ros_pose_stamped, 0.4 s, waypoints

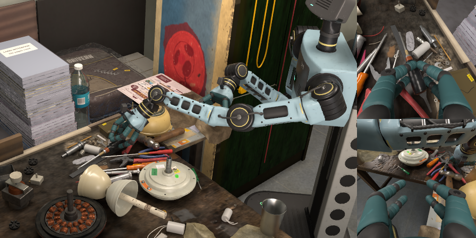R 423 52 117, 42 78 -46, 88 -47 0, 39, tips 19 -28 131, 19 27 131, -19 27 131, -19 -27 131. L 745 143 49, 64 28 -71, 48 -88 8, 0, tips 19 7 131, 19 -6 130, -19 -21 131, -19 22 131. Camera 524 1727 1172, 0 -84 -54, -100 -5 7
right_pose: {position: {x: 0.4234, y: 0.0519, z: 0.1170}, orientation: {x: -0.734, y: -0.440, z: -0.443, w: 0.266}}
right_gripper: {position: 0.0395}
right_thumb: {thumb_x: 0.0186, thumb_y: -0.0282, thumb_z: 0.1312}
right_index: {index_x: 0.0186, index_y: 0.0275, index_z: 0.1313}
right_middle: {middle_x: -0.0186, middle_y: 0.0275, middle_z: 0.1313}
right_ring: {ring_x: -0.0186, ring_y: -0.0274, ring_z: 0.1313}
left_pose: {position: {x: 0.7452, y: 0.1430, z: 0.0486}, orientation: {x: -0.893, y: -0.242, z: -0.376, w: 0.057}}
left_gripper: {position: 0.0000}
left_thumb: {thumb_x: 0.0186, thumb_y: 0.0071, thumb_z: 0.1306}
left_index: {index_x: 0.0186, index_y: -0.0060, index_z: 0.1304}
left_middle: {middle_x: -0.0186, middle_y: -0.0207, middle_z: 0.1312}
left_ring: {ring_x: -0.0186, ring_y: 0.0220, ring_z: 0.1311}

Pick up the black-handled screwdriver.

right_pose: {position: {x: 0.4232, y: 0.0518, z: 0.1169}, orientation: {x: -0.734, y: -0.440, z: -0.443, w: 0.266}}
right_gripper: {position: 0.0400}
right_thumb: {thumb_x: 0.0186, thumb_y: -0.0284, thumb_z: 0.1313}
right_index: {index_x: 0.0186, index_y: 0.0286, index_z: 0.1314}
right_middle: {middle_x: -0.0186, middle_y: 0.0286, middle_z: 0.1314}
right_ring: {ring_x: -0.0186, ring_y: -0.0286, ring_z: 0.1314}
left_pose: {position: {x: 0.7254, y: 0.1600, z: 0.0953}, orientation: {x: -0.896, y: -0.269, z: -0.341, w: 0.096}}
left_thumb: {thumb_x: 0.0186, thumb_y: 0.0051, thumb_z: 0.1299}
left_index: {index_x: 0.0186, index_y: -0.0020, index_z: 0.1289}
left_middle: {middle_x: -0.0186, middle_y: -0.0152, middle_z: 0.1300}
left_ring: {ring_x: -0.0186, ring_y: 0.0164, ring_z: 0.1302}
